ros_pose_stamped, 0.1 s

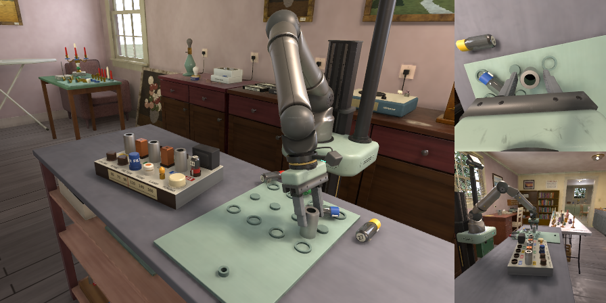R 556 287 61, 3 31 -95, 99 -10 0, 54. Base. Camera 1120 555 460, -67 -65 -37, -70 71 2
pose: {position: {x: 0.5558, y: 0.2873, z: 0.0614}, orientation: {x: -0.733, y: -0.662, z: -0.116, w: 0.105}}
gripper: {position: 0.0541}
base: {forward: 0.0000, left: 0.0000, turn_left: 0.000}

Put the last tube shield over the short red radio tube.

pose: {position: {x: 0.5557, y: 0.2873, z: 0.0616}, orientation: {x: -0.733, y: -0.662, z: -0.115, w: 0.105}}
gripper: {position: 0.0141}
base: {forward: 0.0000, left: 0.0001, turn_left: 0.000}
